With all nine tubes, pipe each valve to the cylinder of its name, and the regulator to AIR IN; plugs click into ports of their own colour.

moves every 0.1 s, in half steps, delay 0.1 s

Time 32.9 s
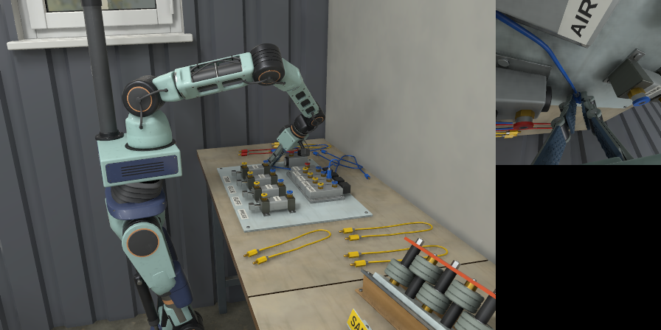C519 R521642660450576541437500422012e515539572

R496440493482508478500
R491436489472510469500
R490436485463512462500e424356553
R489444482459514461500
R488454478457516462500
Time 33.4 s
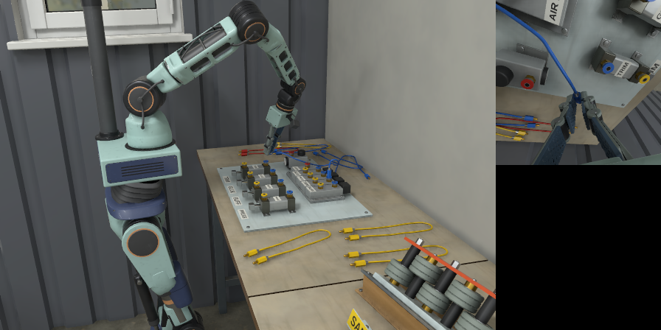C519 R519626657475594525430500429012e503511578

R487462473455516462500
R489470474453514461500
R489474474451514462500
R489480474450516464500e438492590
R489486474449516466500e457512588
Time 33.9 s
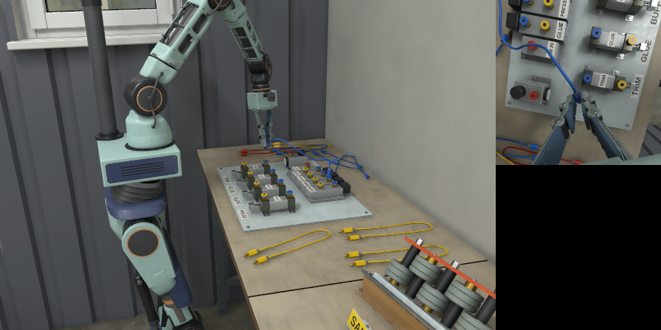C519 R516617651511598485420499440012e478490602

R493492475449514466500e471532592
R492498479447514468500
R493506481448514470500
R495514482453512476500
R496524486467508484500
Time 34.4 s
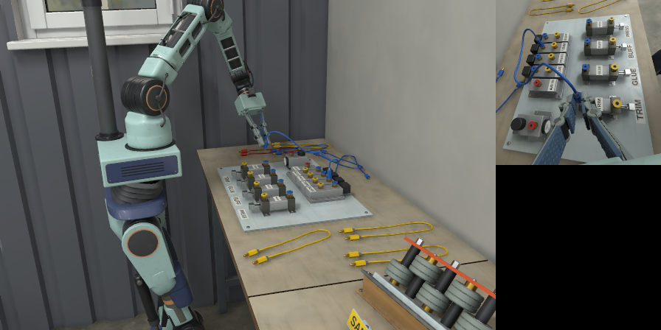C519 R513616645531575442412499452012e469498626

R496528493480506490500
R499518498
R500508500
hold
hold
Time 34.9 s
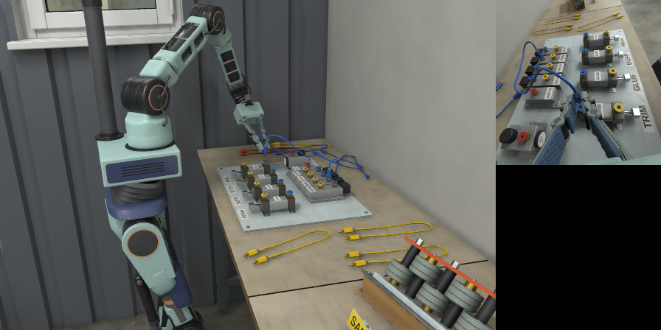C519 R513620644533565432411499455012e469509637

hold
hold
hold
R499500502
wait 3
R501510502499500498500
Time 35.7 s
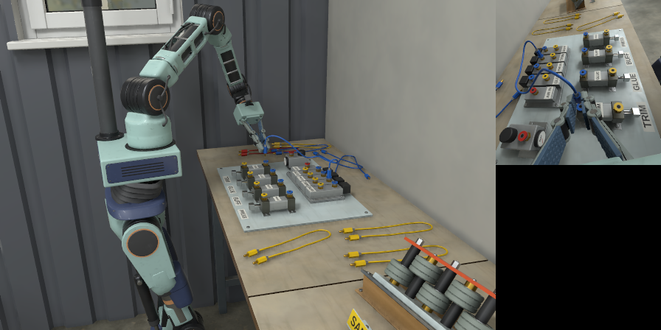C519 R513620644533565432411499455012e469509637

R501520502497500495500
R501522502497500497500
R501518502
R500516500
R500514500
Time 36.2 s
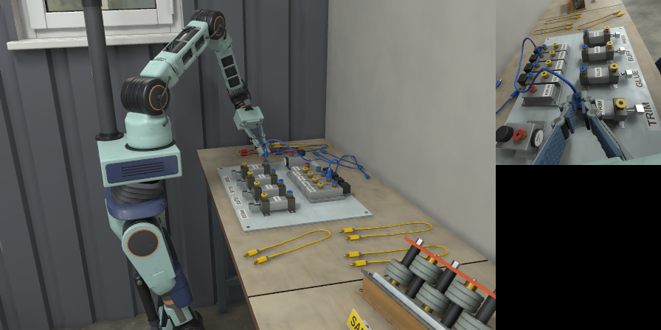C519 R513625644534563431411500455012e470513640

R499516502
R499522502504500501500
R499528502
R499530502507500504500e514508496
R499538502e516508494
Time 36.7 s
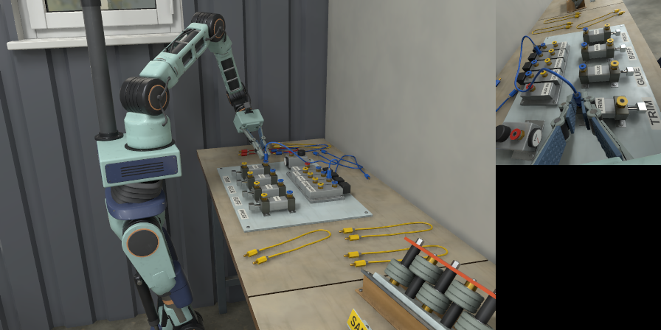C519 R513627644535563430410501455012e470515641

R499542502508498507500
hold
hold
R499522502505500504500
R499510502503500503500
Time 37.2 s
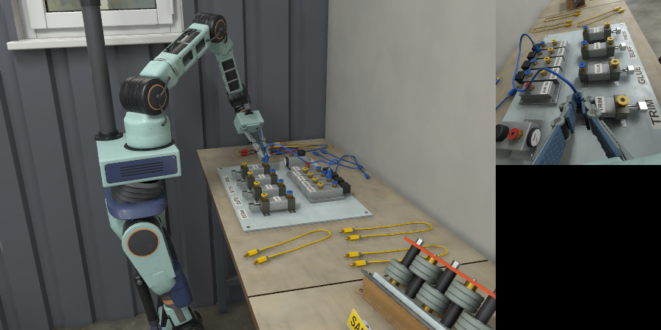C519 R513628644535563431411500455012e471516641

R499502502501500502500
R499496502
R499496502500498500500
hold
hold
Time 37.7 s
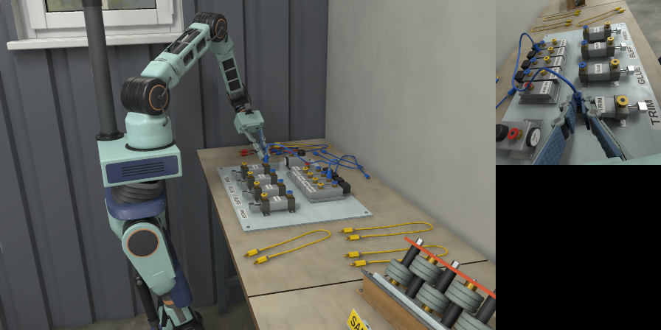C519 R513628644535564431411500455012e471515640

R499498502500500500516
R499500502
hold
R497500503
R490484518
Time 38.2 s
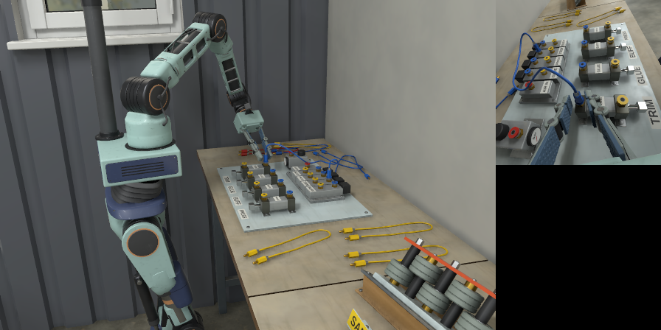C519 R513628645535564431411500455028e471515640

R481466536500502500500
R473450557
R468440566498502499500
R467432563498504499500
R473428548500506500500e485490502
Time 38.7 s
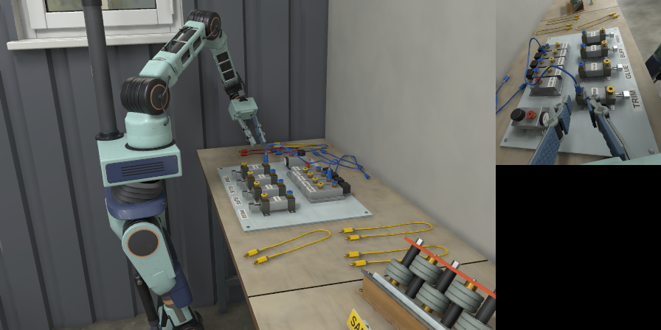C519 R507616657534564431410500456028e466513642

R485426510500512500500e497474482
R498426466500520500500
R507438421502526501500
R511456393502530501500
R513466379500532500500
